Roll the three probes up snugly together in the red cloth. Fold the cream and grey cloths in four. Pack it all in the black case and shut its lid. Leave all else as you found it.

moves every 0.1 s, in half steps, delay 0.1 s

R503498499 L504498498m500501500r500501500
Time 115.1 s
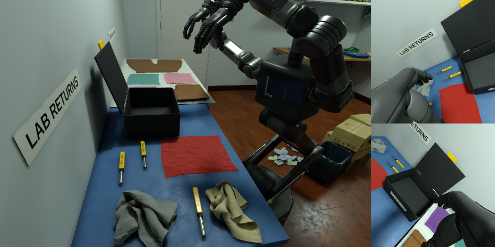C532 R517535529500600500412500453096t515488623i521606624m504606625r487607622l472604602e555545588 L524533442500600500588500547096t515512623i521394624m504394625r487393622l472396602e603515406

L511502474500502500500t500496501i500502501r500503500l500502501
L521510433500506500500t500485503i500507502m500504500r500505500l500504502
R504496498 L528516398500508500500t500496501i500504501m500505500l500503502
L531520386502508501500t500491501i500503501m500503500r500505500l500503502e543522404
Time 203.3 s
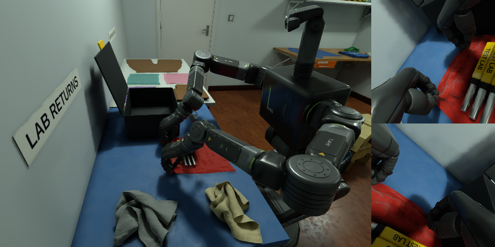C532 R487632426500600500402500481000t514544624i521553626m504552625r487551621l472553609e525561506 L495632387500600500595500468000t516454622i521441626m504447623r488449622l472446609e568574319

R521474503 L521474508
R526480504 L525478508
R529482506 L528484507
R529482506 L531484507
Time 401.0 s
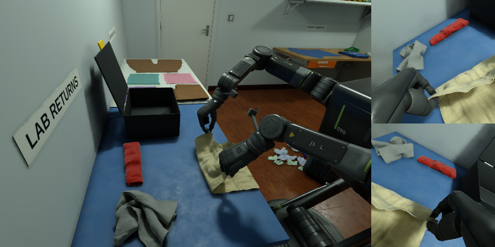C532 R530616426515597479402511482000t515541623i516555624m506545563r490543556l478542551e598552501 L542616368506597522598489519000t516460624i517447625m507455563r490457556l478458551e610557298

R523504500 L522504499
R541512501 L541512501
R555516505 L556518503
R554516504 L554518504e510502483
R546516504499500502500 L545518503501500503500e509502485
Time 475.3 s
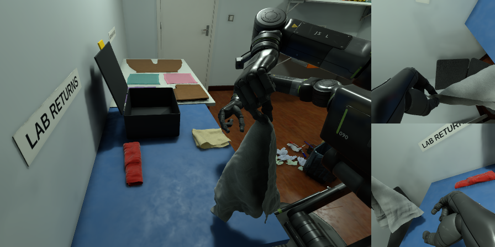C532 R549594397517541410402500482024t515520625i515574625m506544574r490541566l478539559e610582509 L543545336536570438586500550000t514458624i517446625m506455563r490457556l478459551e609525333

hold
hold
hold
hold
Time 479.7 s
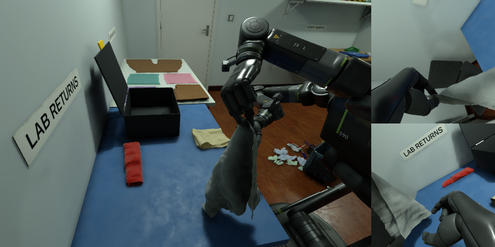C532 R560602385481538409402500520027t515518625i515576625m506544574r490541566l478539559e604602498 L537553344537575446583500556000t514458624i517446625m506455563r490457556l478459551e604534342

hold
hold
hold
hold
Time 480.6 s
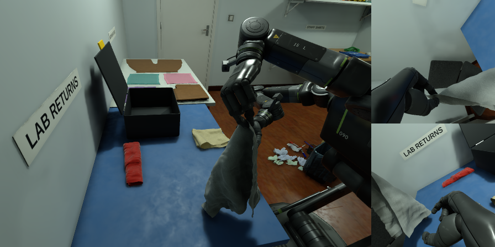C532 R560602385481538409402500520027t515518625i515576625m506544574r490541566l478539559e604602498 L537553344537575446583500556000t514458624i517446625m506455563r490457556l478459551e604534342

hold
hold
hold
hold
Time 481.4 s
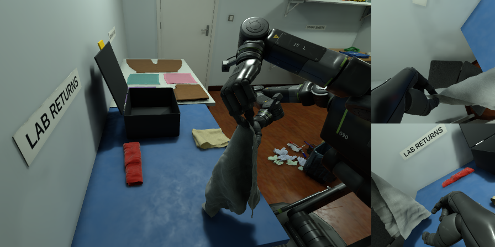C532 R560602385481538409402500520027t515518625i515576625m506544574r490541566l478539559e604602498 L538553344537575446583500556000t514458624i517446625m506455563r490457556l478459551e604534342

R507504488499508502500
R512512477497516501500t500499500
R517516468497522501500e476552442
R517516468497522501500
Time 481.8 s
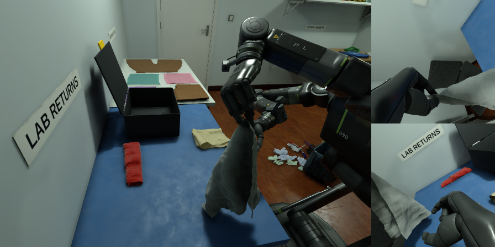C532 R561603382475537410404500527027t515517625i515576625m506544574r490541566l478539559e603606495 L538553344537575446583500556000t514458624i517446625m506455563r490457556l478459551e604534342

R518516469499522502500
R518516469497522501500i500501500
R517516468496524502500
R515516467496522502500
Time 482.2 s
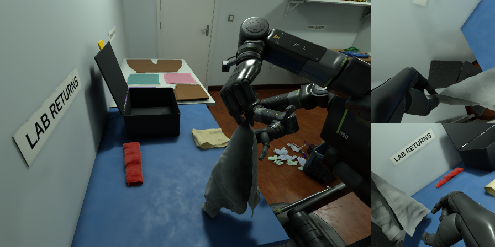C532 R563606376462535414409500541028t515517625i515577625m506544574r490541566l478539559e599616482 L538553344537575446583500556000t514458624i517446625m506455563r490457556l478459551e604534342

R518516466499522502500e493542421
R517516468499522502500e495536423
R517516468497522501500e502536422
R515518467497522501500e518544422
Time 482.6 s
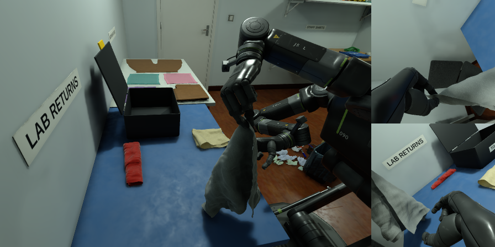C532 R565610371449533421416499554028t515517625i515577625m506544574r490541566l478539559e598625466 L538553344537575446583500556000t514458624i517446625m506455563r490457556l478459551e604534342

R517514468496522502500e531550421
R517516468499522502500e539550426
R512510479499514502500e529534452
hold
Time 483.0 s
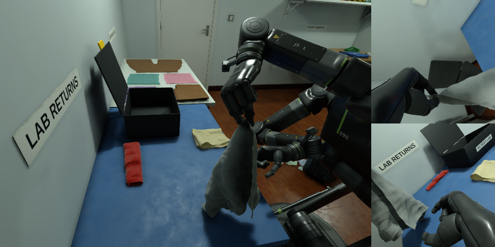C532 R568613365438531428424500566028t515517625i515577625m506544574r490541566l478539559e603634452 L538553344537575446583500556000t514458624i517446625m506455563r490457556l478459551e604534342

hold
hold
hold
hold
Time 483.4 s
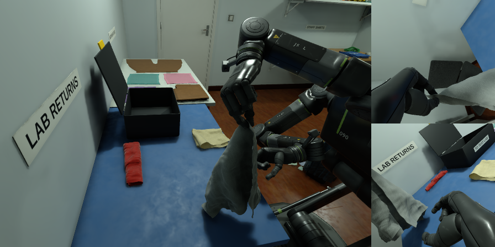C532 R568614365437531429425500566028t515517625i515577625m506544574r490541566l478539559e605636449 L537553344537575446583500556000t514458624i517446625m506455563r490457556l478459551e604534342

hold
hold
hold
hold
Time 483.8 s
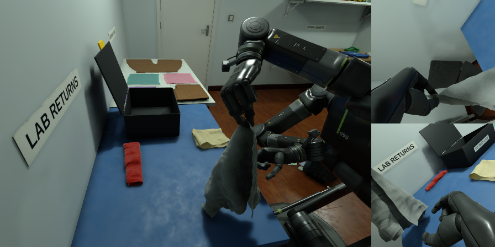C532 R568614365437531429425500566028t515517625i515577625m506544574r490541566l478539559e605636449 L538553344537575446583500556000t514458624i517446625m506455563r490457556l478459551e604534342

hold
hold
hold
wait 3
R501496487499506502500t500499500i500501500
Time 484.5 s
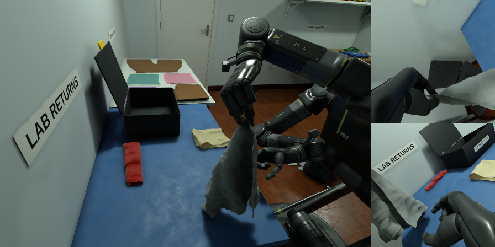C532 R568614365437531429425500566028t515517625i515577625m506544574r490541566l478539559e605636449 L538553344537575446583500556000t514458624i517446625m506455563r490457556l478459551e605534342

R503496476496514502500
R502494469495518504500
R502494469494518506500t500499500e519512441
R502494469494518506500e523514442
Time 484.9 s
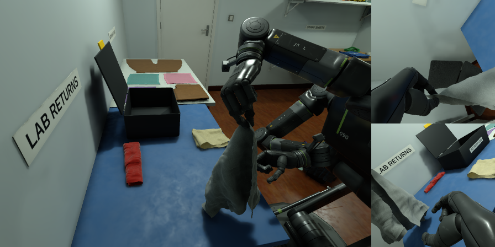C532 R567613361430528434431500572029t515516625i515578625m506544574r490541566l478539559e605637442 L538553343537575446583500556000t514458624i517446625m506455563r490457556l478459551e604534342

R501496470495516504500e526514444
R494496478498510503500e520510463
R484498488e515506483
R478498494
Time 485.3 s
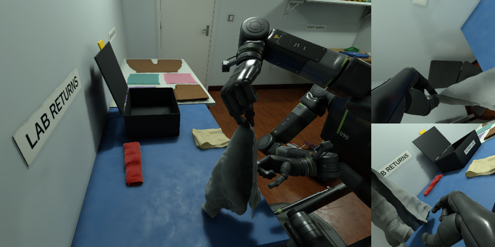C532 R567612356424525440438500578030t515516625i515578625m506544574r490541566l478539559e610639432 L538553343537575446583499556000t514458624i517446625m506455563r490457556l478459551e604534342

R475498495
R476498493
R476498493t500501500
R478496494
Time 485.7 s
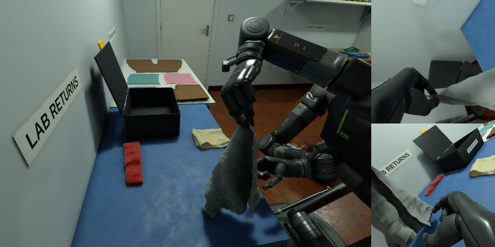C532 R561613355424525440438500578030t515516625i515578625m506544574r490541566l478539559e610639431 L538553343537575446583500556000t514458624i517446625m506455563r490457556l478459551e605534342

R481496493
R489498496
hold
hold
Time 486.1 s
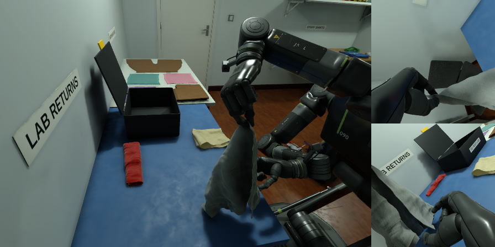C532 R558612354424524440438500578029t515517625i515578625m506544574r490541566l478539559e609638431 L538553343537575446583499556000t514458624i517446625m506455563r490457556l478459551e605534342

hold
hold
hold
R502498501
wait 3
Rt500502500i500499500
R501500498t500506499i500494499m500500499r500500499
Rt500502500i500498500m500500501r500499500
Rt500504500i500496500m500499500
Rt500499500i500500501m500500501
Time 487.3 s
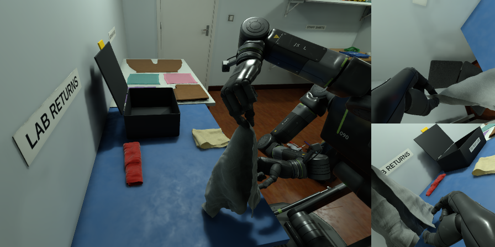C532 R557613354424524440438500578024t515520624i515574625m506544574r490540566l478539559e609638431 L538553343537575446583500556000t514458624i517446625m506455563r490457556l478459551e605534342

Rt500500499
Rt500505499i500495499m500500499r500500499
R501498498t500502500i500497499m499500500r500501500
Rt500503501i500496500m500500501
R501500498t500501500i500498500m500500501
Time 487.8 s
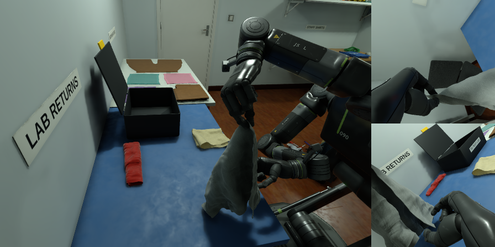C532 R557613354424524440438500578019t515523624i515571625m506543574r490540566l478539559e609638431 L538553343537575446583500556000t514458624i517446625m506455563r490457556l478459551e605534342

Rt501508498i501491498m500500498r500500498l500500498
Rt500501500i500499500m500501500r500499500l501500500
Rt500506499i500495499m500500499r500500499l501500500
Rt499498501i499502501m500500501r500500501l500500501
R501498498t500499500i499500500
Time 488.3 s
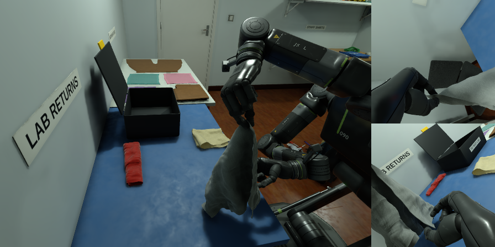C532 R557613353424524440438500578011t515529623i516565624m506544573r490540565l479539559e609638431 L538553343537575446583500556000t514458624i517446625m506455563r490457556l478459551e605534342

Rt500505499i500494499m500500499r500500499l500500499
Rt500500501i500500501m500500501r499500500l500500501
Rt500506499i501495499m500500499r500500499l500500499
Rt500497501i500503501m500500501r500500501l500500501
R503498499t500502499i500497499
Rt500499501i499501501
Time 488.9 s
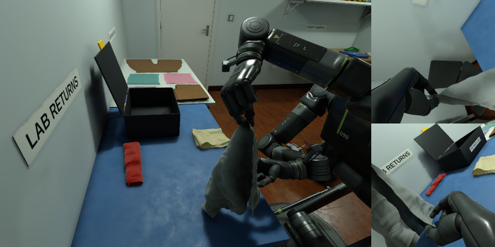C532 R557613353424524440438500578009t515530624i516564625m506543573r490540566l478539559e609638430 L538553343537575446583500556000t514458624i517446625m506455563r490457556l478459551e605534342

Rt500502500i500498500
R501498498t501508498i501492498m500500498r500500497l501500498
Rt500501500i500498500m500501500r500500499l501500500
Rt499498501i499502501m500500501r500500501
Rl500500501
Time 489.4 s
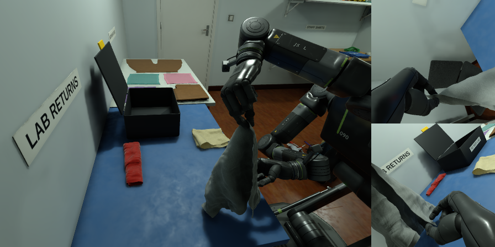C532 R557613353424524440438500578001t516535623i516559624m506543573r490540564l479539558e609638430 L538553343537575446583500556000t514458624i517446625m506455563r490457556l478459551e605534342

Ri500501500r500500501
Rt500505499i501494499m500500499r500500499
Rt500503500i500498500m500501500r500500499
Ri500498500r499500500
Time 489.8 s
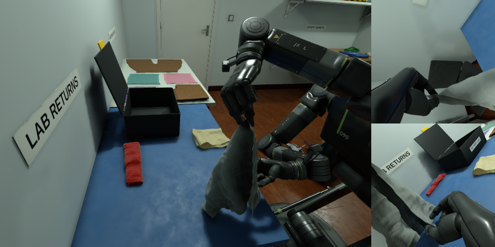C532 R557613353424524440438500578003t515533624i516559625m506543574r490540566l479539559e609638430 L538553343537575446583500556000t514458624i517446625m506455563r490457556l478459551e605534342

Rt501505499i501496499m500500499r500500499
Rt500501500i500499500m500499500r500500501
Rt500502499i500498499
Rt501507498i501493498m500500498r500500498l500500498
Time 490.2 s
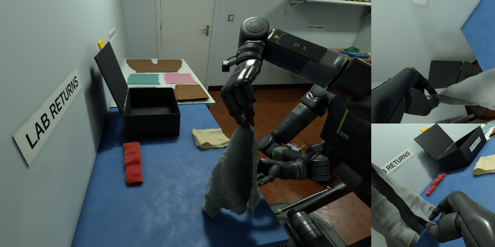C532 R557613353424524440438500578000t515536624i516557625m506543574r490540566l479539559e609638430 L538553343537575446583500556000t514458624i517446625m506455563r490457556l478459551e605534342

Rt501514495i502487495m500500497r500500497l501500497
Rt501513495i502488495m500500497r500500497
Rm500500497r500500497l501501497
Rt501511496m500500497r500500497
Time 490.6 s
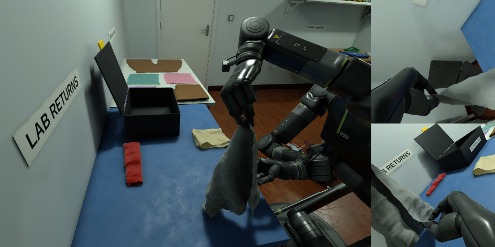C532 R557613353424524440438500578000t516540622i517553623m507543571r490540563l479539557e609638430 L538553343537575446583500556000t514458624i517446625m506455563r490457556l478459551e605534342

Rm500500497r500500497l500500498
Rm500500497r500500497l500500498
Ri502489496m500500497l500500498
Rm500500497r500501497l500501498
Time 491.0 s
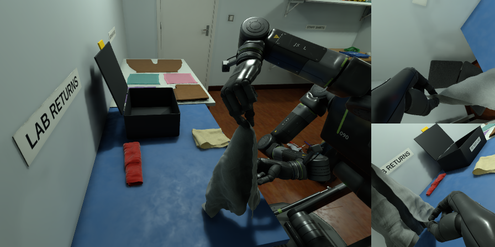C532 R557613353424524440438500578000t516540622i517553623m507544567r490540559l479540554e609638430 L538553343537575446583500556000t514458624i517446625m506455563r490457556l478459551e605534342

Rt501511496m500500497l500501498
Rt501512496m500501498
Ri502489495m500501498r500501499l500501499
hold
Rt501512495i502488495r499502499
R501496503
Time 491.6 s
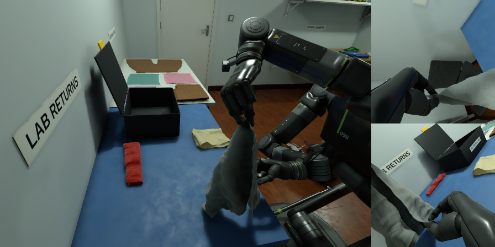C532 R557613353424524440438500578000t516541623i517554624m507545563r490541556l478542551e609638430 L538553343537575446583500556000t514458624i517446625m506455563r490457556l478459551e605534342

R499488513505492496500 L507498497503502502500
R495480527509484493500e478490541 L511500493507506504500
R496472535512478491500e470486554 L515498490510508506500
R495472536512476491500 L515498490510508506500
